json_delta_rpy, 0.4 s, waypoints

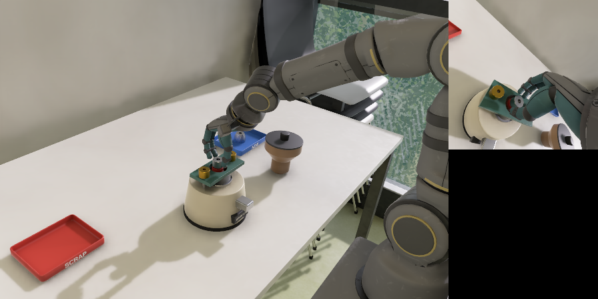R 469 -7 881, -1 1 -100, 96 -28 -1, 30, tips 13 18 104, 20 61 105, 5 61 105. Base. Camera 27 594 1334, 50 -71 -50, -79 -61 6

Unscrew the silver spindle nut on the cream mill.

{"arm": {"position": {"x": 1.7, "y": -1.8, "z": 0.5}, "rotation": {"roll": -0.4, "pitch": -0.5, "yaw": -46.1}, "grip": 0.38, "thumb": {"thumb_x": 0.3, "thumb_y": 0.1, "thumb_z": 0.0}, "index": {"index_x": 0.5, "index_y": 0.1, "index_z": -0.4}, "middle": {"middle_x": 0.0, "middle_y": 0.0, "middle_z": -0.2}}}
